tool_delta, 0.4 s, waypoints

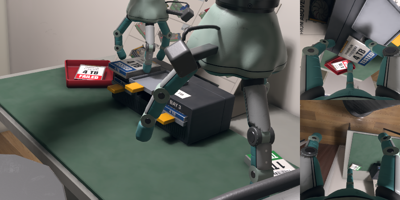R 95 232 398, 0 100 0, -31 0 95, 142, tips 0 -82 147, 71 41 147, -71 41 147. L 14 333 927, 0 100 0, 17 0 -99, 84, tips 0 50 147, 43 -24 146, -43 -25 147. Camera 448, 4 43 90, 100 -9 0

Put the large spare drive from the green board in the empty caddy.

R500500500500500500500 L496491500500500500501t500500500i500500500m500500500
